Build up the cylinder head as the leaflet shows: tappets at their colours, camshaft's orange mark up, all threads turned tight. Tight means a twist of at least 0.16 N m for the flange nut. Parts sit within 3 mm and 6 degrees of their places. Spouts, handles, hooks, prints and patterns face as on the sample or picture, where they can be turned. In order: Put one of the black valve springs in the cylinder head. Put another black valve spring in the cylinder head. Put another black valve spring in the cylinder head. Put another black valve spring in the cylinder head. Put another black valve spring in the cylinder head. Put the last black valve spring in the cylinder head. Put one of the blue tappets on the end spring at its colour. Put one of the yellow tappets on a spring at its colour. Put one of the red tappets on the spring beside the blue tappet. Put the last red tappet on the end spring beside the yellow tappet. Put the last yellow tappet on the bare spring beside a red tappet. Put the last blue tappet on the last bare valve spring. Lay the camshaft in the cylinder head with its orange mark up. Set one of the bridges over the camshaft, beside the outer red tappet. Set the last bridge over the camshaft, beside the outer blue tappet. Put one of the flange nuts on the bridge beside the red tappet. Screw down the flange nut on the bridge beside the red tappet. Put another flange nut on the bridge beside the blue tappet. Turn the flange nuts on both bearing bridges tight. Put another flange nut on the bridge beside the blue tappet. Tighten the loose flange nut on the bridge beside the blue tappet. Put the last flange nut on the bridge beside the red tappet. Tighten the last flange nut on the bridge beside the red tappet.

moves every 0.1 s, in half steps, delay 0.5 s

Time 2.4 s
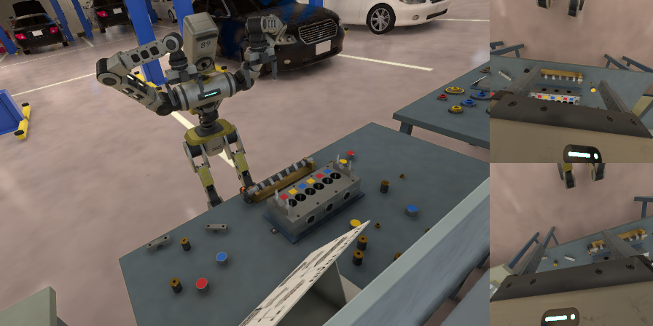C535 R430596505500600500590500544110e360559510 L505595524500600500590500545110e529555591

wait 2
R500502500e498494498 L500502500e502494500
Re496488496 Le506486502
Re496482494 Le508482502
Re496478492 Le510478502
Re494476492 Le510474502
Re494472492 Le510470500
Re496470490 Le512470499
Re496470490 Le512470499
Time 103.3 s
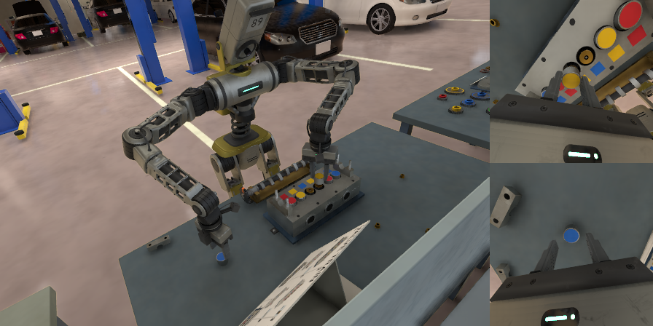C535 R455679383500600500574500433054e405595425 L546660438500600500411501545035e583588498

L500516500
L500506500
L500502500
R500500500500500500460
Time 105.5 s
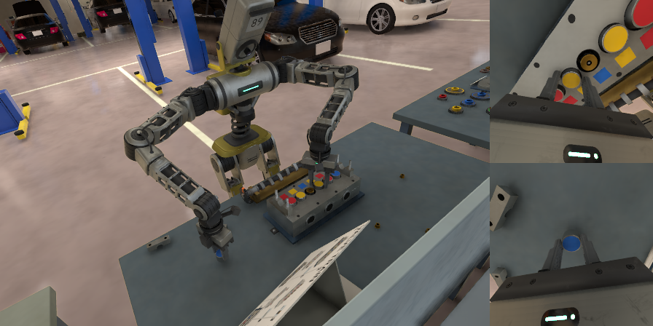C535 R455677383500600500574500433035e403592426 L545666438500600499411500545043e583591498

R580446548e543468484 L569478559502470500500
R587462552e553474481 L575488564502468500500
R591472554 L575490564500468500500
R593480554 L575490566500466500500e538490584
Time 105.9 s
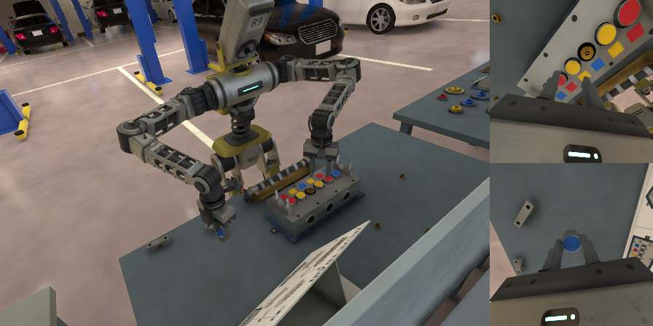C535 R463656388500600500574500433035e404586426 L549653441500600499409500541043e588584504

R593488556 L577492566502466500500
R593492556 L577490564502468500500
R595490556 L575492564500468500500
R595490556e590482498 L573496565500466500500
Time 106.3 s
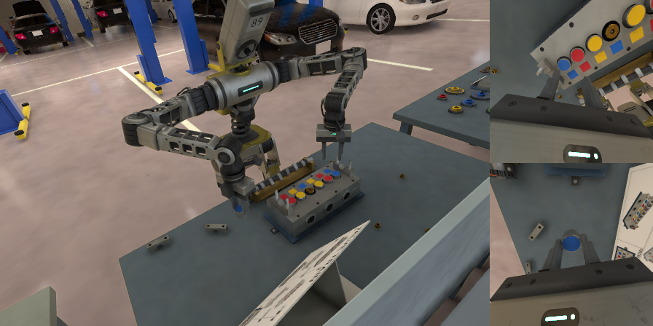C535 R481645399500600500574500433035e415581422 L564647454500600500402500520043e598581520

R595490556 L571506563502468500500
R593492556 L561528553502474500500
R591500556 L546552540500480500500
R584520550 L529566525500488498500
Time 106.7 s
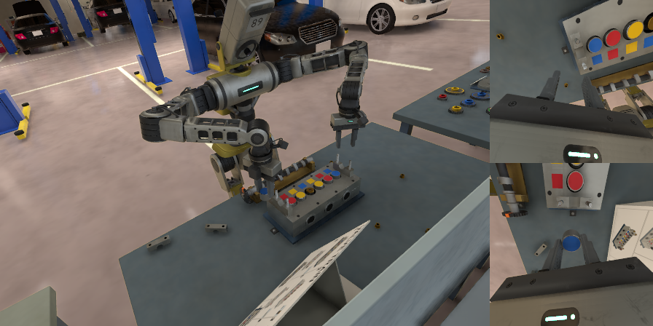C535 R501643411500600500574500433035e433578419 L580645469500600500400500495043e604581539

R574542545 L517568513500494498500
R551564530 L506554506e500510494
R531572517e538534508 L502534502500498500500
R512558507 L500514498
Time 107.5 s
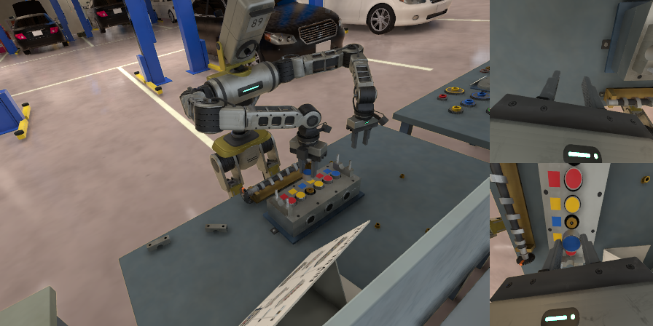C535 R536652432500600500574500433035e466583424 L598662484500600500405500468043e606588553

hold
hold
R498506500
R498512500
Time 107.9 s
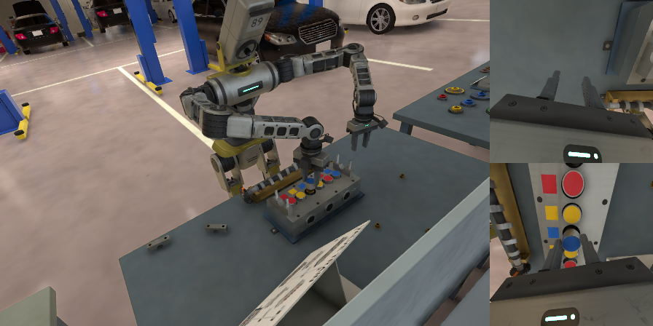C535 R537659433500600500574500433035e467585424 L598663484500600500405500468043e606588553

R498520500
R498526500
R500528500
R500526500498500500500
R500522500
R500516500
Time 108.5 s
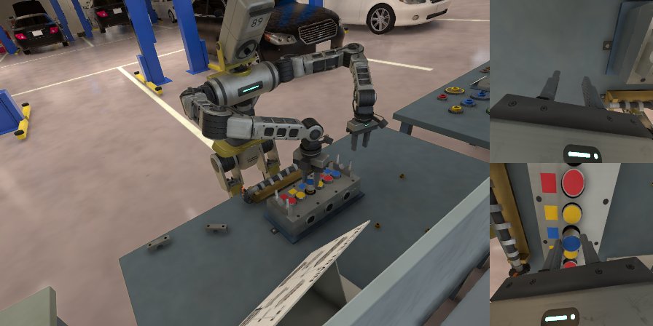C535 R537661433500600500574500433035e467586424 L597663484500600500405500468043e606588553

hold
hold
hold
R500500500500500500510
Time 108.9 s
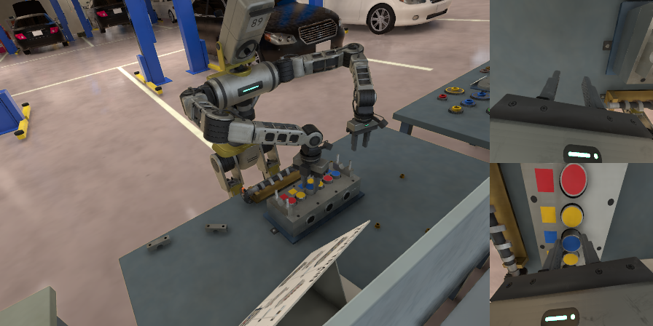C535 R536667433500600499574500433035e468589424 L597663484500600500405500468043e606588553

R500500500500500500508
hold
hold
R500494500
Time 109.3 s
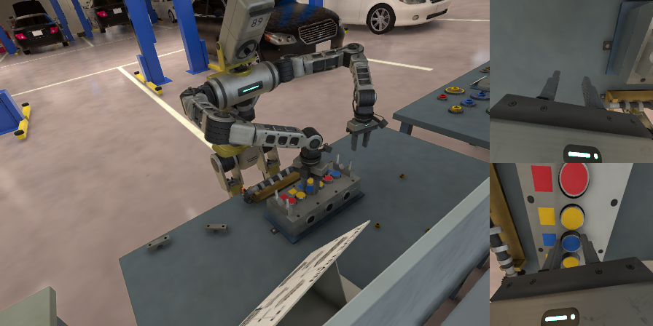C535 R536668433500600499574500433035e469590424 L597663484500600500405500468043e606588553

R500482500
R496464504500502500500
R489448513500504500500
R475450529500506498497
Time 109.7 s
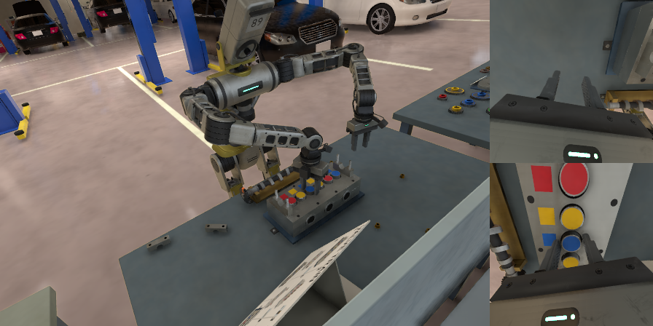C535 R536668433500600499574500433043e469590424 L597663484500600500405500468043e606588553

R460468550498510498500
R445484567496514498500
R438492577496516496500
R436494579496516496500e478470499
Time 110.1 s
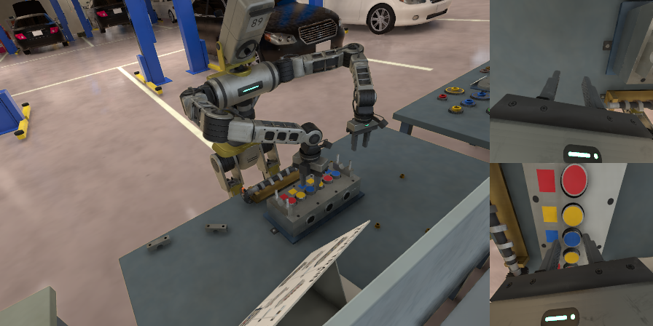C535 R535661434500600499573499432043e467586424 L597663484500600500405500468043e606588553

R434494579496516496500 Le500504500
R438496577496516498500
R443496569496514498500
R456496552498512498500
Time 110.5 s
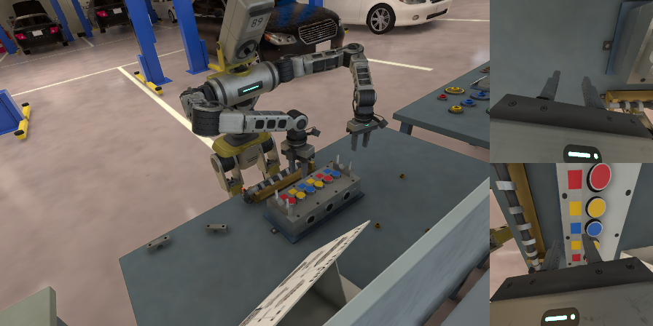C535 R524656447503600496566495425040e459580422 L597663484500600500405500468043e606588553

R470498535500508500500
R485500519500504500500
R494500506
hold
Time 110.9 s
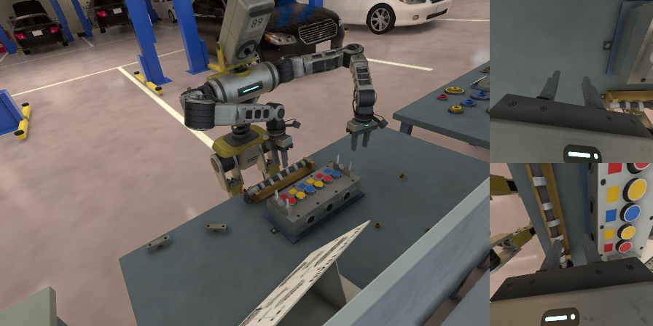C535 R511655464505600492557490419040e458575423 L597663484500600500405500468043e606588553

R500500500
hold
hold
R500510500
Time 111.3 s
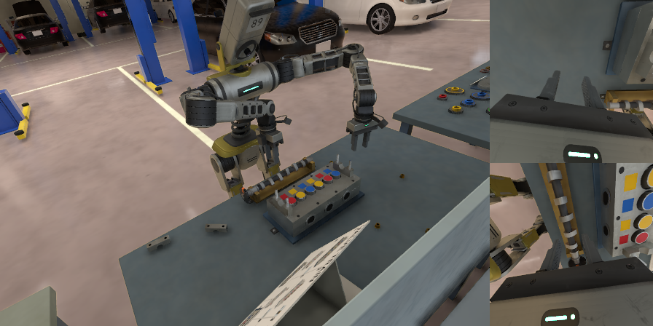C535 R507655469506599491554490416040e458574423 L597663484500600500405500468043e606588553

R500524500
R500544500498500500500
R500560500
R500564500498500498500e522536499
R500560500e520532501
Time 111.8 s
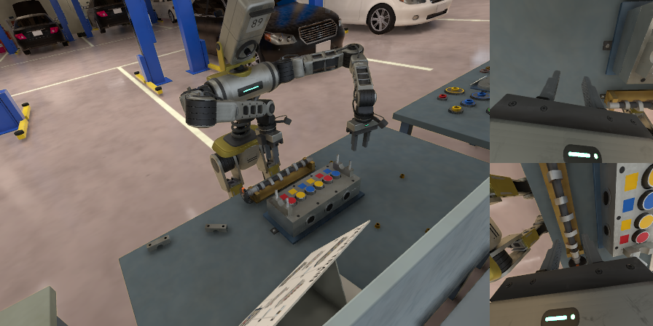C535 R507655469506599491554490416040e459575423 L597663484500600500405500468043e606588553

R500550500
R500542500
R500536500
R500534502
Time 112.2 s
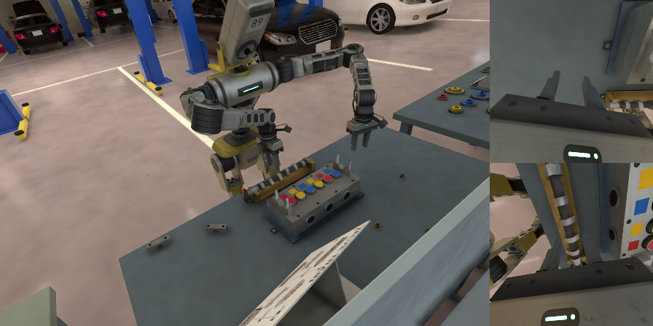C535 R507667468506599490554489417040e463582423 L597663484500600500405500468043e606588553

R500530500
R500524500
R500514500
hold
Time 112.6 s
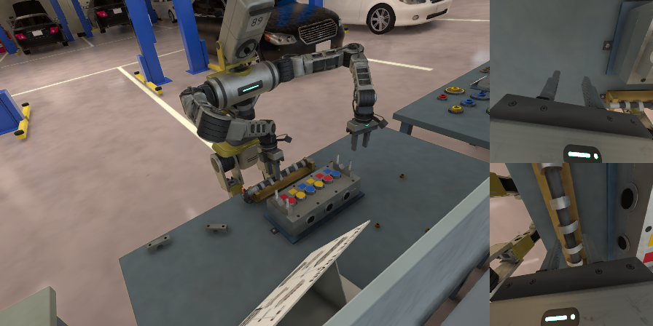C535 R507677468506599490554488417040e465588423 L597663484500600500405500468043e606588553

hold
R500498500500500500460
hold
hold
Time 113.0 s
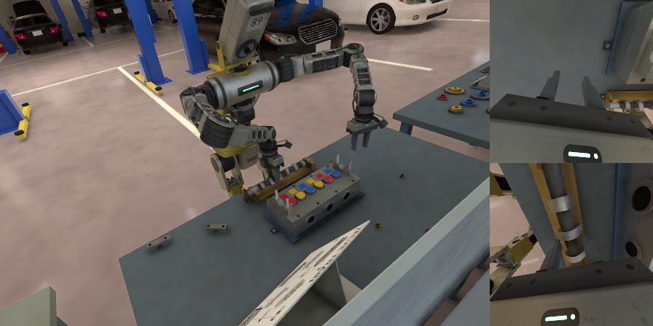C535 R507682469506599490554488417040e466592423 L597663484500600500405500468043e606588553

hold
hold
hold
R498492500
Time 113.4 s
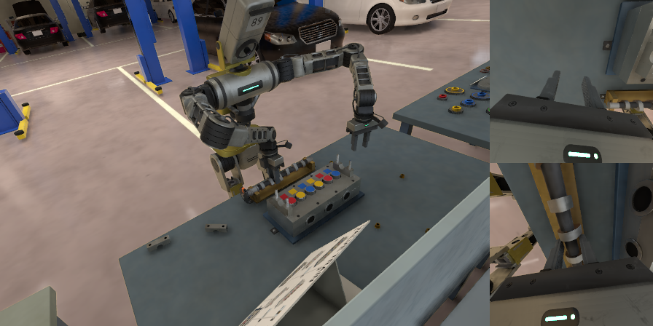C535 R507682469506599490554488417021e466592423 L597663484500600500405500468043e606588553

R500482500
R500462502
R502440502
R504428498
R506414494e478436501
R510414490
R513420483502500500500
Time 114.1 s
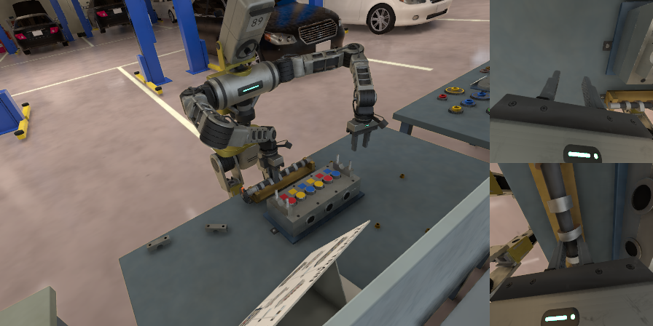C535 R506679468506599490554489417021e466590423 L598663484500600500405500468043e606588553

R519430473
R524436465502500500500
R530444457502500500500
R534454452504502500500
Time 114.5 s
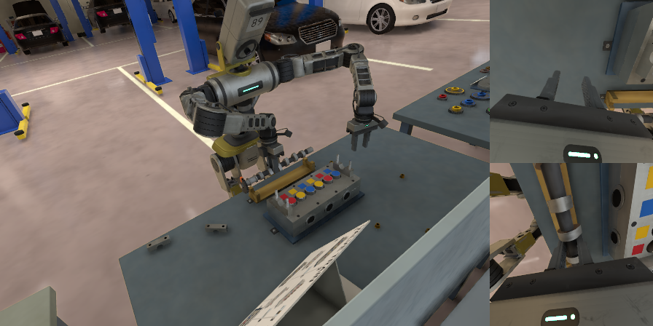C535 R508662467505599490554489417021e461579423 L598663484500600500405500468043e606588553

R535464446504502500500
R535470444504500502500e496498500
R537476442504500502500e504498502
R539480442504502502500e506504500
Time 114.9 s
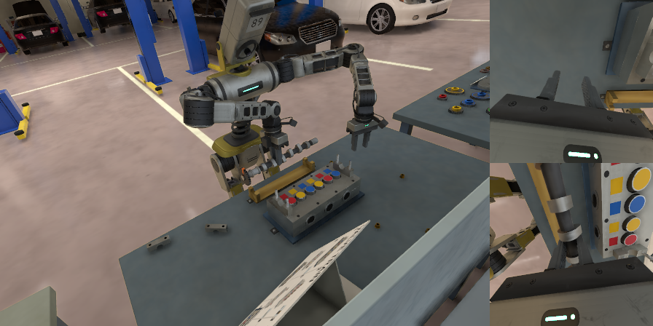C535 R512651460504600492555491417021e456573423 L598663484500600500405500468043e606588553

R539482442504502500500e514508501
R537482442504502500500e514508501
R533490446504502500500e522512503
R530504455502500502500e524516503
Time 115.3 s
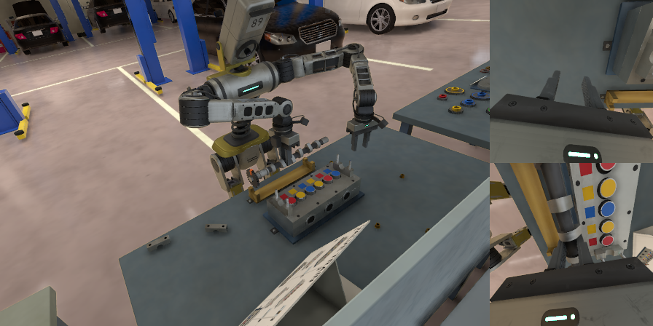C535 R520646448502600496555495417021e455573422 L598663484500600500405500468043e606588553

R522520467e524518503
R513528481e512520499
R506524492e508514500
R502512498e504508500
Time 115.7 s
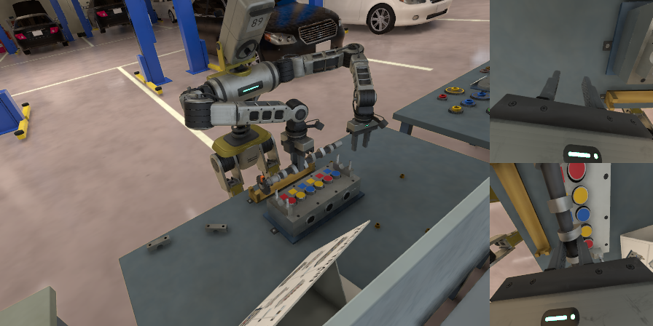C535 R528645435501600499554499416021e458576423 L598663484500600500405500468043e606588553

Re502502500
R498492504502500500500
hold
hold
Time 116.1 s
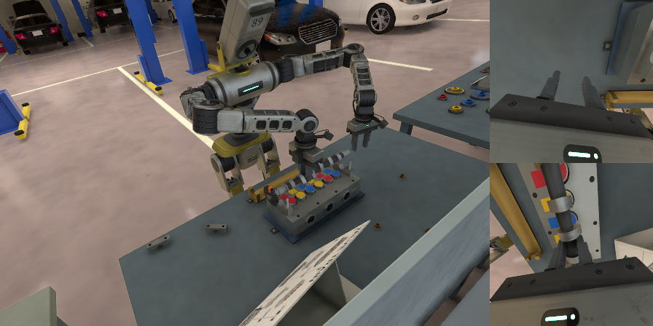C535 R532652430499600499554500416021e462581423 L598663484500600500405500468043e606588553

hold
hold
hold
R500488502
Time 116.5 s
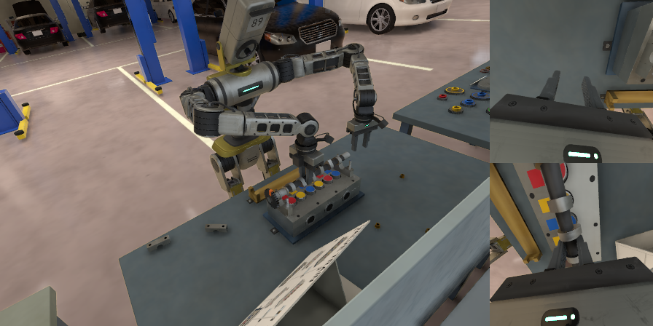C535 R532653430499600500554500416021e462582423 L598663484500600500405500468043e606588553

hold
hold
R500490502500500498500
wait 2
R498498500
R498506500
R498514502
R500516502500502498500
R500516502
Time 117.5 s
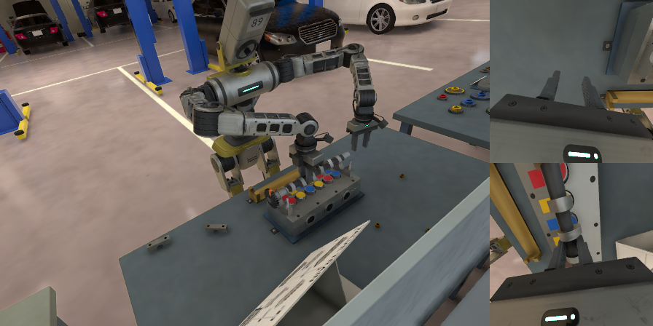C535 R532653430500600500554500416021e462581423 L598663484500600500405500468043e606588553

R500514500
R500512500
R500512502
R500510502
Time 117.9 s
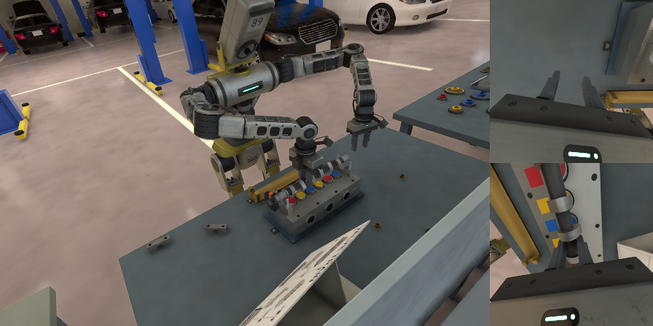C535 R532658430500600500554500416021e462584422 L598663484500600500405500468043e606588553

R498506502e506498502
hold
hold
hold
